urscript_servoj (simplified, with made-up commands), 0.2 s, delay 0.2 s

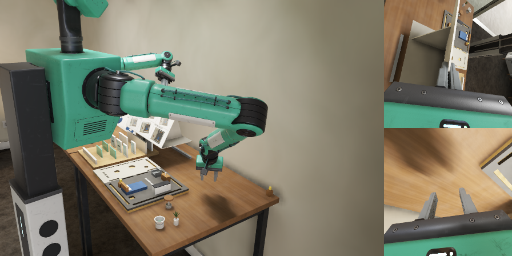R joints 83 54 -123 113 -127 37 -144, 520 -239 84, 29 26 -92, -66 75 1, 46. L joints 82 36 -73 58 122 -110 123, 661 258 370, -47 -52 -71, -86 11 50, 3. Torso joints 766. Base. Camera -410 -1091 757, 65 68 -33, 73 -68 3
right: servoj([1.4565, 0.9462, -2.1521, 1.9683, -2.2165, 0.6382, -2.5138])
right: rq_move(149)
left: servoj([1.4276, 0.6339, -1.2791, 1.0045, 2.1246, -1.9245, 2.1389])
left: rq_move(249)
set_torso([0.766])
set_base([0.000, 0.000, 0.0000])

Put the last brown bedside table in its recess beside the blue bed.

right: servoj([1.4755, 0.9754, -2.1369, 1.7676, -2.0558, 0.5619, -2.5941])
left: servoj([1.4287, 0.6324, -1.2795, 1.0012, 2.1266, -1.9289, 2.1409])
left: rq_move(253)
set_base([0.000, 0.000, 0.0004])
